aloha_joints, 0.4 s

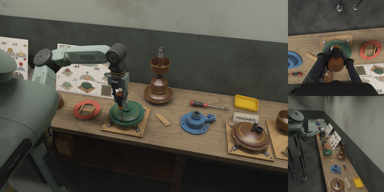R joints -23 108 66 114 63 104 -94, 532 -247 227, 0 0 -100, 8 100 0, 31. Torso joints 594. Base. Camera -224 -529 934, 74 16 -65, 22 -98 1
[-0.393, 1.877, 1.151, 1.988, 1.106, 1.807, -1.637, 0.25, 0.594, 0.000, 0.000, 0.000]

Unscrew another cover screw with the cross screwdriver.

[-0.381, 1.868, 1.149, 1.984, 1.115, 1.818, -0.664, 0.18, 0.594, 0.000, 0.000, 0.000]
